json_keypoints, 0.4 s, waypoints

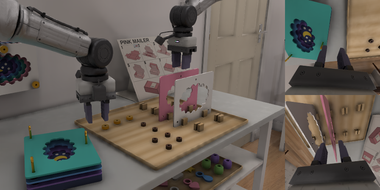R -29 -243 202, 0 0 -100, 98 -21 0, 34. L 5 167 122, 0 0 -100, -53 -85 0, 32. Base. Camera -508 675 400, 55 -78 -29, -81 -58 0
{"right": {"points": [-29.1, -242.8, 322.0, -55.0, -237.3, 201.9, -2.4, -248.4, 202.1]}, "left": {"points": [5.2, 166.7, 241.7, -8.4, 144.9, 121.6, 19.1, 189.4, 121.8]}, "base": [0.0, 0.0, 0.000]}

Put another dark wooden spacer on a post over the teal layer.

{"right": {"points": [-29.2, -242.9, 322.0, -55.1, -237.2, 202.0, -2.5, -248.4, 202.1]}, "left": {"points": [-62.9, 38.6, 191.0, -76.7, 16.9, 70.9, -49.2, 61.4, 71.1]}, "base": [0.0, -0.1, 0.000]}
